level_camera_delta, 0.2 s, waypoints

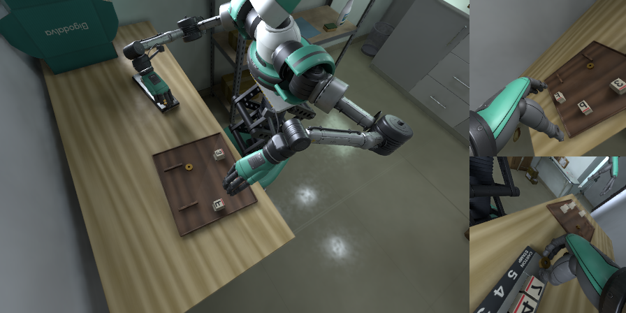R -237 741 688, 1 100 -1, 74 -2 -67, 27, tips 15 26 124, 23 68 125, 6 68 125, -9 40 66, -22 39 59. L 83 611 280, 0 100 0, 92 0 40, 96, tips 15 12 123, 21 -106 124, 4 -106 125, -13 -107 122, -28 -104 102. Base. Camera 786, 8 86 50, 100 -9 0

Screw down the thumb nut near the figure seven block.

R500500500501485501494t500503500i500498500m500498500r500500500l500500500 L500500500 B500500500
